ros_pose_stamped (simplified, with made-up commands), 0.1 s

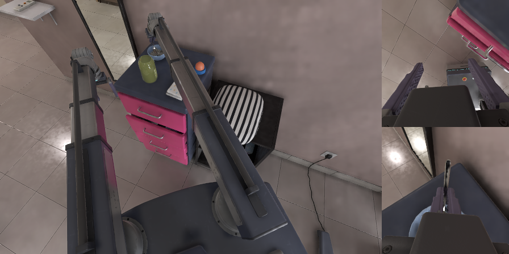R 1062 -95 70, 62 11 -78, 17 -98 0, 6. L 733 210 17, 0 0 -100, 0 -100 0, 80. Camera 27 -20 702, 50 -16 -85, -30 -95 0
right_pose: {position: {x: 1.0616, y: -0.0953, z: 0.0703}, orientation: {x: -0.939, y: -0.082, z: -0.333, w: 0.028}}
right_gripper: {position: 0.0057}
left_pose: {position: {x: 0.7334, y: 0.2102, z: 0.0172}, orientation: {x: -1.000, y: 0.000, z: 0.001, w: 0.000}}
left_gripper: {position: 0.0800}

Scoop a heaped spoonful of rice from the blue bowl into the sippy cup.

right_pose: {position: {x: 1.0530, y: -0.0966, z: 0.0648}, orientation: {x: -0.945, y: -0.083, z: -0.314, w: 0.027}}
right_gripper: {position: 0.0001}
left_pose: {position: {x: 0.7334, y: 0.2102, z: 0.0170}, orientation: {x: -1.000, y: 0.000, z: 0.000, w: 0.000}}
